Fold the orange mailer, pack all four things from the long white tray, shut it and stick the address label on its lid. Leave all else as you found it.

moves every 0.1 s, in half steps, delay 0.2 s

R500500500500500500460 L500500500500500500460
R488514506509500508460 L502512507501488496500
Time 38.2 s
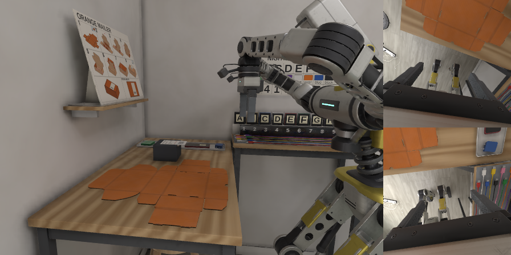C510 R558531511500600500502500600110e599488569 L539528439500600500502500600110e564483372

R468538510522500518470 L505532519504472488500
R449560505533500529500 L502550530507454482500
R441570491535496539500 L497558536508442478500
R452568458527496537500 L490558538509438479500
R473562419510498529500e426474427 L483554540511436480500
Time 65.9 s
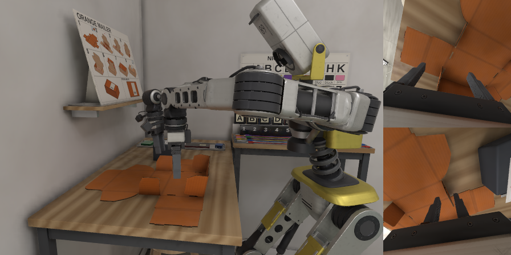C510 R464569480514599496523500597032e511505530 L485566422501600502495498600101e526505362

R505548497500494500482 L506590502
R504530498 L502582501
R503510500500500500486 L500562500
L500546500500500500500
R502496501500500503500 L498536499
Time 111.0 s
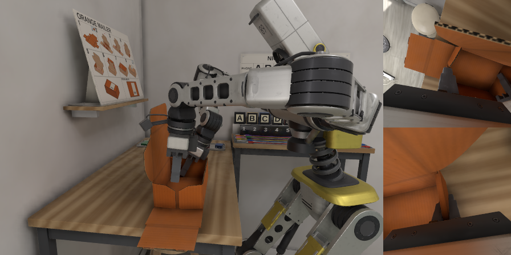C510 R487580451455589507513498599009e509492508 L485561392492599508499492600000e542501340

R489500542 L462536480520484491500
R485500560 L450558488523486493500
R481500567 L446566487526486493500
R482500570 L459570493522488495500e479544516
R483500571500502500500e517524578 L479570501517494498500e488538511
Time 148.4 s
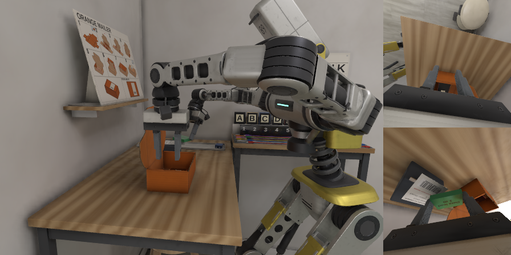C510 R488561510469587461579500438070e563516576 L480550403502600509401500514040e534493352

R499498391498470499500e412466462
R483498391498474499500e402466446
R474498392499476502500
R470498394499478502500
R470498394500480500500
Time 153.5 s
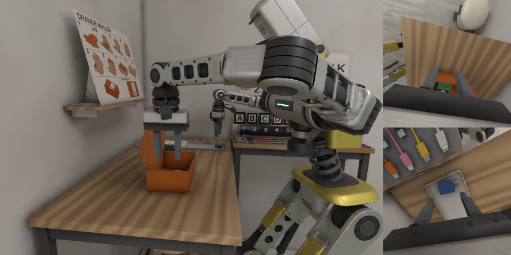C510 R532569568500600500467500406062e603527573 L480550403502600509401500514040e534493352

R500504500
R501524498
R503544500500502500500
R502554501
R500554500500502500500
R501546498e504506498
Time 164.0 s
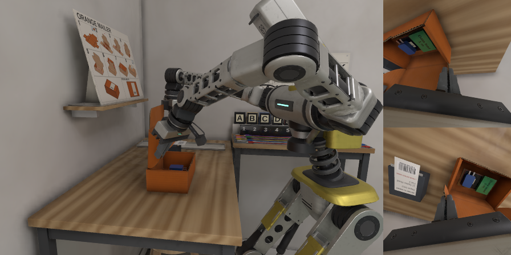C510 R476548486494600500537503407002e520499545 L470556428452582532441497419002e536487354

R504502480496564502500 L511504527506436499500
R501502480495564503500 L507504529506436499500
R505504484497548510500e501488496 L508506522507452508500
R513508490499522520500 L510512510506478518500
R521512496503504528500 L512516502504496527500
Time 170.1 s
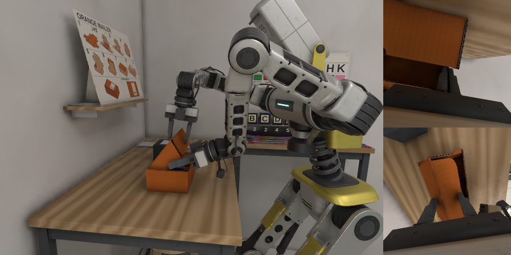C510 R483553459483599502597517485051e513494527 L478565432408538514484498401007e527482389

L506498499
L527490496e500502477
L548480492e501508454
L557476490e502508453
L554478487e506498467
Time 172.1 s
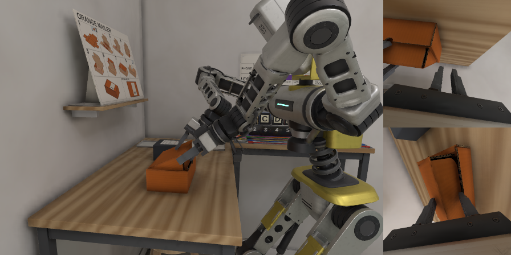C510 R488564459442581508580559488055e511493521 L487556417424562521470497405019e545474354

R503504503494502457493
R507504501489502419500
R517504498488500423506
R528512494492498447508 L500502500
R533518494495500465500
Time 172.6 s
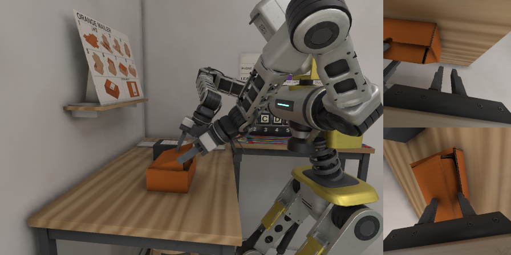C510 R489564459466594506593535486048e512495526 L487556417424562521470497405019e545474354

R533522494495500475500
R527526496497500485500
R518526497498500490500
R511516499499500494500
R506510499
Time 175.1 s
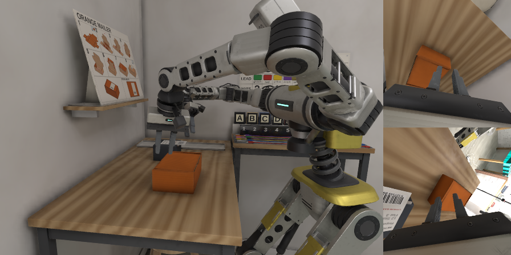C510 R494553499513575435557441443024e547513570 L475549417488595528401491487025e537484354

R499502590460546473500 L490494500486528491500
R499508590459546472500 L496498499
R501516588459546472500
R501522588460544473500
R500522580466540475500
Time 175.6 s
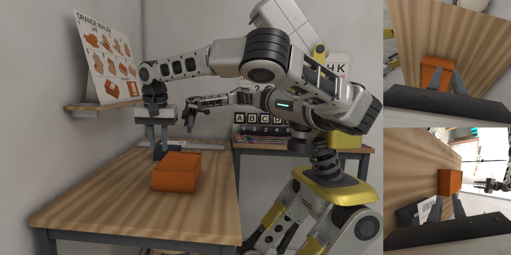C510 R493553524494543410516411456024e566517576 L472548417503598517401500515025e529487367

R500520567469536478500
R496538533472532480500
R493562497475530483500
R494552485483520489500
R498522493
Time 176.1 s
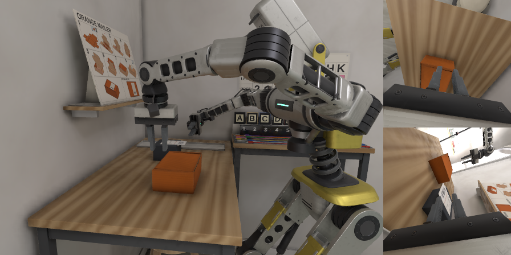C510 R493561539469519407485402485024e574518577 L472548417502598517401500515025e529487366

hold
hold
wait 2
R496502486
R491504472
R487504462
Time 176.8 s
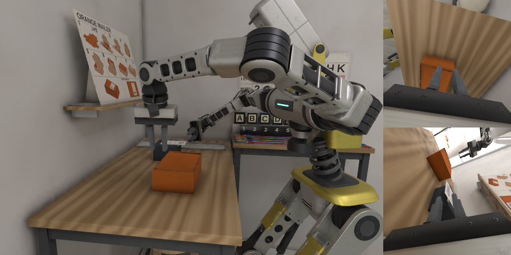C510 R492566538464516408481402491024e572518577 L472548417502598517401500515025e529487366

R487504459
R489504460
R492504468500502500488
R495502483
R498502496
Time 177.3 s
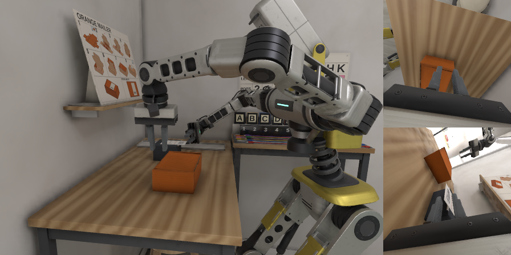C510 R490567528464516408481402491024e570519577 L472548417502598517401500515025e529487366

hold
R500500500500500500488
hold
R500500500500500497500
R502492501496500486500
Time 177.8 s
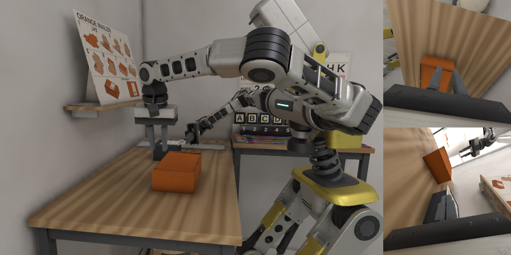C510 R489567526463515408482402491000e570519577 L472548417502598517401500515025e529487366

R502482504493500477500
R501466506491502472500
R501456508490502471500
R499446507490502474500
R499444504492502478500e522502502
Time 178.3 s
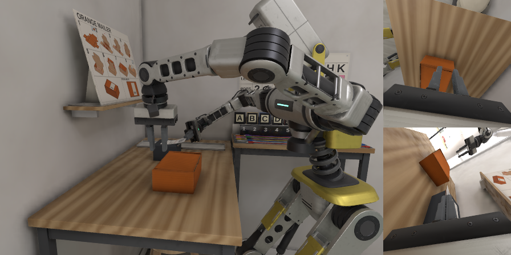C510 R489563527465516408468405495000e571518577 L472548417502598517401500515025e529487366

R500448503493502484500e520504501 Le500504500
R500458503494502488500
R499476502496500492500
hold
hold
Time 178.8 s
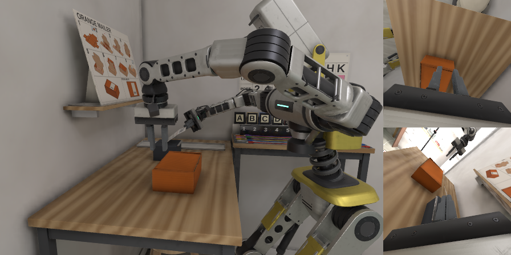C510 R489550528466516407451413503000e576518577 L472548417502598517401500515025e529488366

R500500500
R501500496
R500496472500500497500
R501494444499502492500
R502492422499502489500
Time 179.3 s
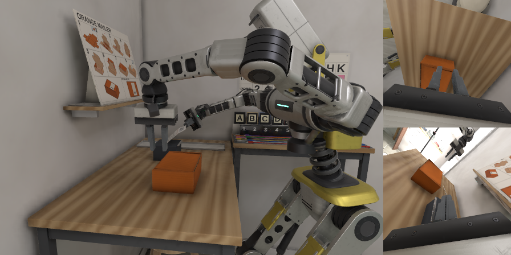C510 R489549528466516407450414503000e576518577 L472548417502598517401500515025e529488366

R502490412499502486500
R503490404497500485500
R501490403497500485500
R501490403499502486500
R503490404499502486500
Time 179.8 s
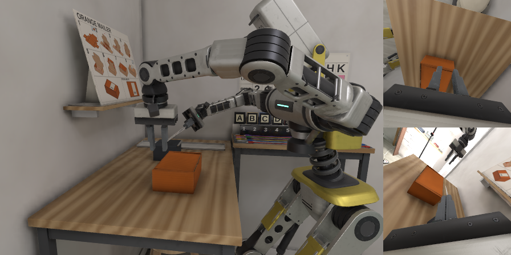C510 R489547508467518407441419505000e574518577 L472548417502598517401500515025e529488366

R504492406499502486500
R504498406497502487500e448500491 L501502506
R510514408498500490500e440500488 L504508529499500502500
R515530415e440504485 L509516559495500503500
R517538429 L516522585493500505500
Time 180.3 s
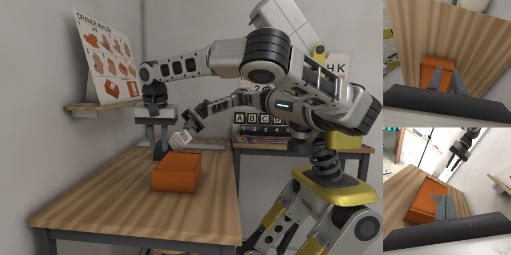C510 R490545482468521407431428507000e563518576 L472548418502598517401500515025e529487367

R517540444 L519522598493500505503e487492567
R518542468 L519524603495502506500e487492577
R520544488 L519526603494502508500
R520546498 L519526603492500507500
R522556502 L519532598493500505500
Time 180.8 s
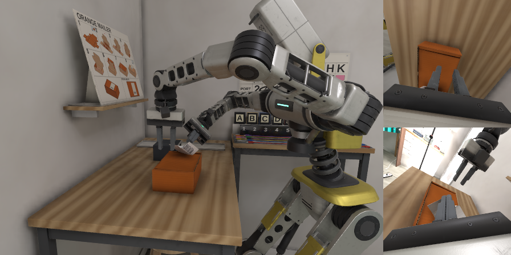C510 R494554464469521407430429507000e551522572 L476553439499599512401497515028e526486381

R512532502 L516546575
R506522502504502495511 L512556543500500503500
L505550517
L504536508
L500524500
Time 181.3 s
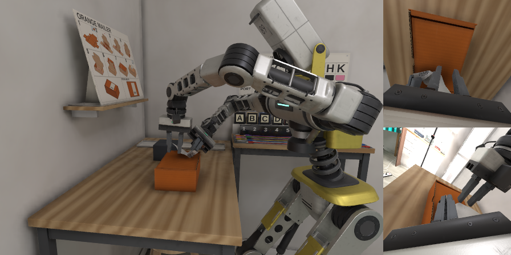C510 R497562464469520407430429508011e552527571 L480564460494600508401493516028e523490399

R503500503 L501524498
R508496522 L501520498
R513490544500500500507 L501520498500500497500
R518482564 L501520498498500490500
R521476569500498500506 L500516497495502483500
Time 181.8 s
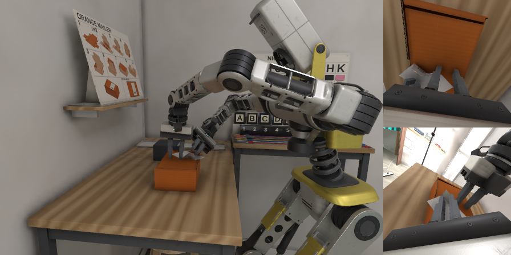C510 R499562466469521407429430508011e554526572 L481569461494599508402493516028e522493400

R519472562 L501502498
R514474550 L504488498500500497512
R509482528 L517486495502500507500
L529490496504500511524
R500498500 L527504496502500510500
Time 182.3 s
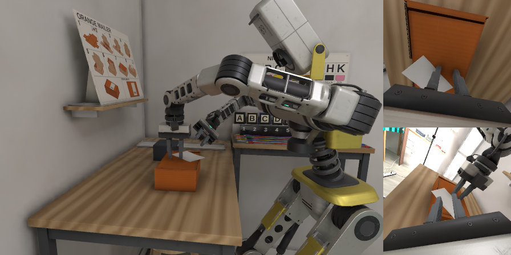C510 R503556482469522407429430507024e571517577 L481568461501600506401500516040e522495402

L515514497
L507520498500500503500
L501520498e499500504
L501520498
hold
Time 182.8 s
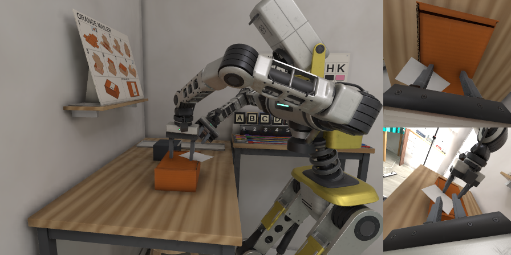C510 R504555483469521407430429507024e572516577 L486569460494599508402493516064e523490397

hold
hold
hold
hold
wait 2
R497500500
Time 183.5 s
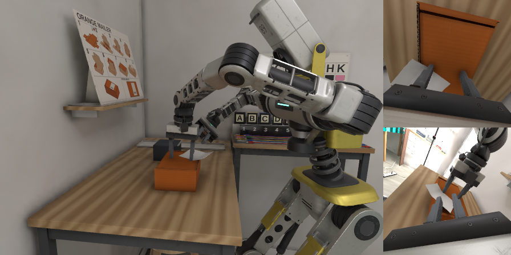C510 R504555483469521407430429507024e572516577 L486569460495600508401494516063e523489398

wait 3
L498492499
L495466496499500502504
L490436484
R500492503500500500540 L486426466500500500505
R498460512500500500540 L484434446501500496500
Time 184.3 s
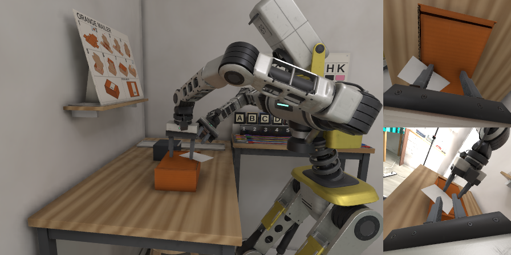C510 R504555483469521407429430507024e572516577 L486566460495600508401494516067e524488397

R496430517500500500540 L484444433499500494505
R498446512500500500510 L485448426499500494500
R499480504 L484452428498500493503
L485458436
L489466447498500496500e513486474
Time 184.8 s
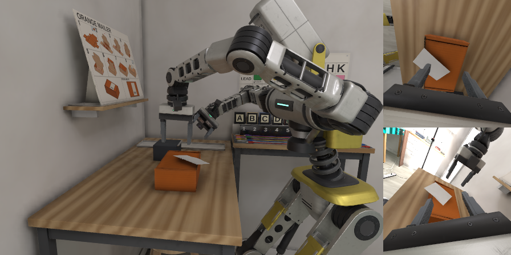C510 R503545486469522407430429507070e576514577 L482549446498600508401497516077e527482386

L496480471
L498494490
hold
hold
hold
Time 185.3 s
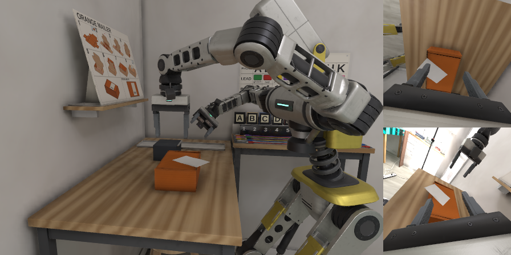C510 R503545486469521407429429507070e576514577 L480542435501600507401500516080e529479380

hold
Re498496499 Le498496499
Re497488500 L500502500e497492497
R500502500e493482499 Le494488498
Re493480499 Le494486498
Re490476500 Le494482498
Re488472498 Le494480498
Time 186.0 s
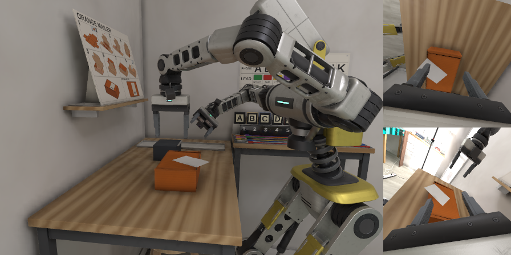C510 R503545486469521407429430507070e576512577 L480542435501600506401500516080e529478380

Re486470499 Le493478499
Re486472499 Le493478499
Re486472499 Le493478499
Re484472497 Le493478499
Re484472497 Le492478501
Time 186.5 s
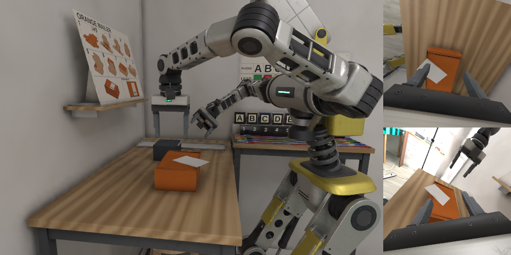C510 R503545486469521407429430507070e572505577 L479542435501600507401500516080e527473379

Re483472496 Le492478501
Re481470498 Le492478501
Re480470496 Le492478501
Re480470496 Le492476504
Re480472496 Le492476504
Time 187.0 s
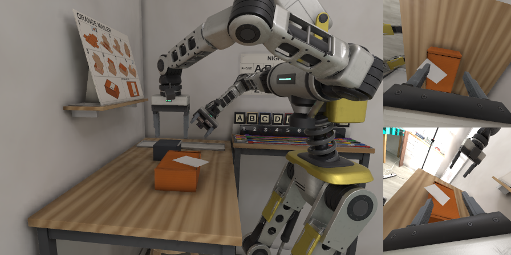C510 R503545486469521407430429507070e568497577 L480542435501600506401500516080e525467379

R500500500e481474495 Le492478504
Re485478496 L500500500e493484502
Le496488502
L500498500
Re496492499 Le500494500
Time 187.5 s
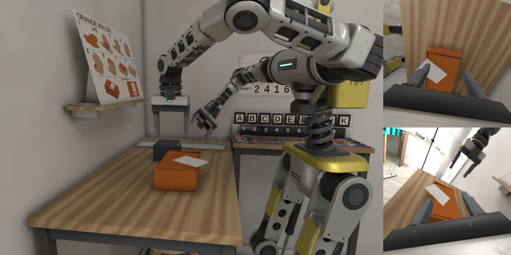C510 R503545486469521407430429507070e563490575 L480542435501600507401500516080e523461380

hold
hold
hold
hold
R509508486504506511494
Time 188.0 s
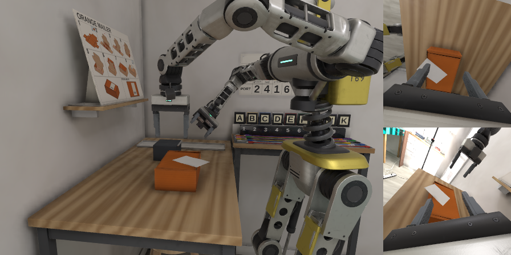C510 R503545486469521407430429507070e562488575 L480542435501600507401500516080e522460380

R517516475509512520486
R522522469513514526500
R522522469513514526500
R524524468514514524492e501530496
R522522469514514524500e503540493
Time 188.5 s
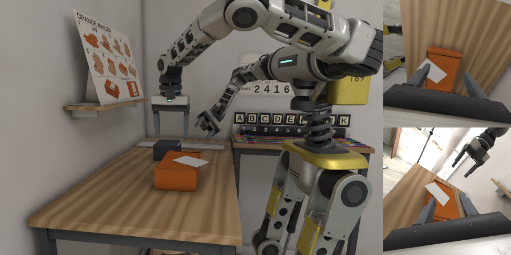C510 R506548481460522411439421508056e562490575 L480542435501600507401500516080e523460380

R522524469514514527500e502546491
R521524468514514527492
R523528465516516531500
R527532460519518534493
R524538458521518535500
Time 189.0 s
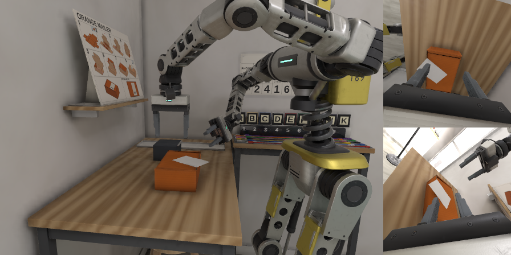C510 R512554473445521419459409504040e561501573 L480542435501600507401500516080e522460380

R517544457519518534500
R503548458516516528500
R492544462511512522500
R480526468506506512500
R475510474503502503497
